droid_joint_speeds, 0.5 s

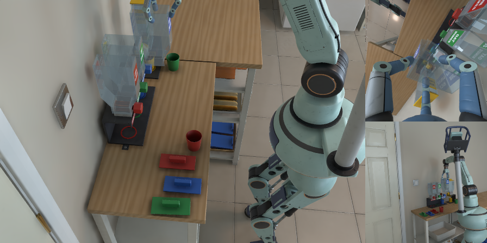R joints 18 19 72 2 84 -17, 497 -149 1222, -1 1 -100, 100 -1 -1, 58, tips 0 -36 146, 33 19 146, -33 18 146. Torso joints 302. Base. Camera 317 843 1878, 7 -64 -76, -99 -10 -1

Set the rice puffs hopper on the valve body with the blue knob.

[-0.03, 0.55, -0.85, 0.00, 0.31, 0.00, 0.69, 0.000, 0.000, 0.000, -0.001, 0.003, 0.000, 0.000, 0.002, -0.002, 0.000, 0.000, 0.000, 0.000]
